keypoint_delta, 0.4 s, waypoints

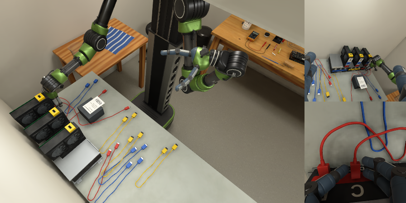R -535 1023 629, 0 99 -14, 80 -9 -59, 22, tips 0 -19 144, 12 19 146, -12 20 146. L 111 502 482, -91 29 -29, -38 -34 86, 126, tips 0 75 145, 12 -74 147, -12 -74 147. Base. Camera 1934, 6 83 55, 100 -7 0

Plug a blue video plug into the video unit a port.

R527469541492498481494490466t500497500i500503500m500502500 L500500500 B500500500
